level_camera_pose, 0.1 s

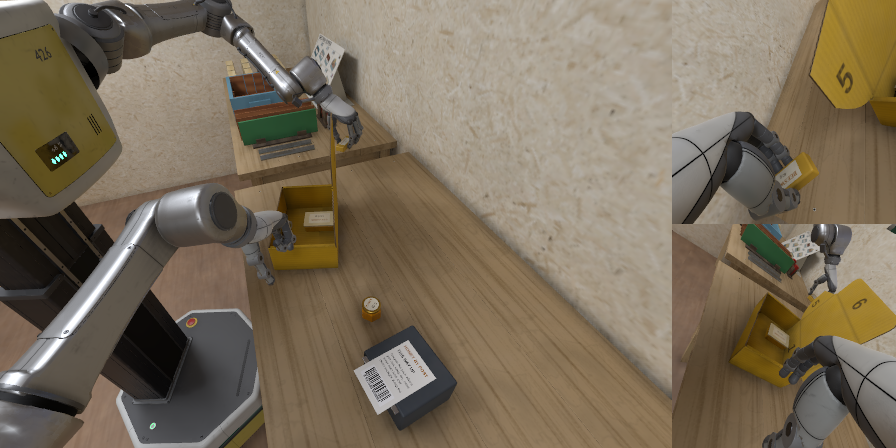R -144 453 403, 16 99 -5, 26 0 97, 73, tips 11 6 134, 26 95 135, 7 96 136, -11 43 71. L 2 475 930, 7 99 13, -88 1 47, 26, tips 15 -28 134, 25 -70 136, 6 -70 135, -11 -71 131. Base. Camera 614, -4 67 74, 100 6 0
R464613351516599495526500597073t500500500i500500500m500500500r500500500 L501619482507599513412501547026t500500500i500500500m500500500r500500500 B500500500

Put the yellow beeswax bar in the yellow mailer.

Ri500501500 L487619481508599511419500558011t500487497i499507498m500503499r500501499
